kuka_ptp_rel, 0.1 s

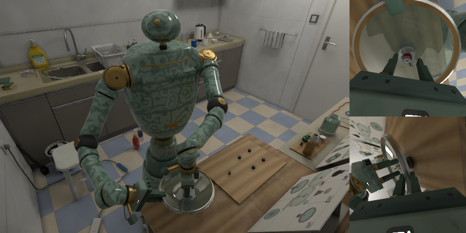R joints 26 39 -20 83 -107 91 -19, 473 -217 81, 9 85 -51, -2 -51 -86, 15. L joints 72 -15 -80 49 96 -105 -21, 481 -108 72, 0 1 -100, -89 46 1, 50. Torso joints 365. Base. Camera 916 -379 771, -74 37 -56, 46 89 -1

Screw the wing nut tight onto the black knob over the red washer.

R: PTP_REL {A1 -0.03, A2 0.02, A3 0.02, A4 -0.02, A5 0.03, A6 0.01, A7 -0.06}
R: GRIP(0.5)
L: PTP_REL {A1 0.05, A2 0.01, A3 -0.18, A4 0.11, A5 0.16, A6 -0.14, A7 11.53}
